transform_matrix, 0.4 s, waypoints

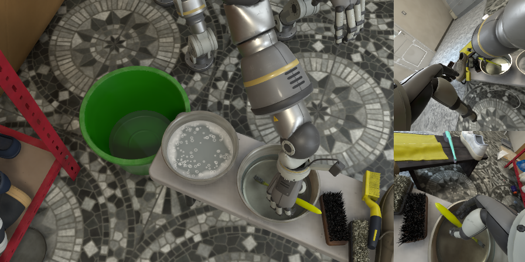R 777 -194 65, 2 39 -92, 49 -81 -33, 29, tips 13 19 104, 18 60 106, 3 60 105, -10 60 102, -23 63 92. L 542 -51 335, 0 0 -100, -100 0 0, 81, tips 13 10 103, 18 -89 104, 3 -89 105, -11 -90 102, -24 -88 86. Camera 971 -497 1052, -40 16 -90, 40 92 -1
right matrix: 0.871 0.490 0.023 0.777 0.443 -0.807 0.391 -0.194 0.211 -0.331 -0.920 0.065; gripper: 0.029; thumb: 0.013 0.019 0.104; index: 0.018 0.060 0.106; middle: 0.003 0.060 0.105; ring: -0.010 0.060 0.102; little: -0.023 0.063 0.092
left matrix: 0.000 -1.000 0.000 0.542 -1.000 0.000 0.000 -0.051 0.000 0.000 -1.000 0.335; gripper: 0.081; thumb: 0.013 0.010 0.103; index: 0.018 -0.089 0.104; middle: 0.003 -0.089 0.105; ring: -0.011 -0.090 0.102; little: -0.024 -0.088 0.086

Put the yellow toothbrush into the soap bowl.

right matrix: 0.872 0.490 0.023 0.777 0.443 -0.807 0.391 -0.194 0.210 -0.331 -0.920 0.065; gripper: 0.014; thumb: 0.013 0.026 0.104; index: 0.018 0.050 0.106; middle: 0.003 0.052 0.105; ring: -0.010 0.052 0.102; little: -0.023 0.056 0.092
